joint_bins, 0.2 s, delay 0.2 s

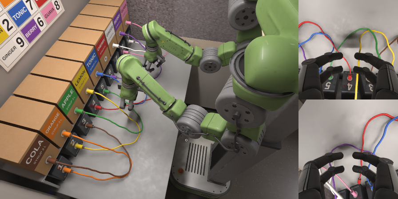R joints -2 -26 65 81 99 164 49, 432 -211 956, 3 -10 -99, 57 82 -7, 19, tips 18 -18 131, 18 17 130, -18 17 131, -18 -17 130. L joints -19 -18 70 70 113 153 46, 471 72 990, 13 0 -99, -5 100 -1, 24, tips 19 21 131, 18 -20 131, -18 -20 130, -18 20 131. Torso joints 759. Base. Camera 221 503 1721, 19 -53 -83, -96 -27 -4

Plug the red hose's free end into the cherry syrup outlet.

112 136 99 146 139 111 170 39 128 128 128 128 128 128 128 128 128 128 128 128 154 120 136 128 131 129 107 50 128 128 128 128 128 128 128 128 128 128 128 128 128 128 128 128
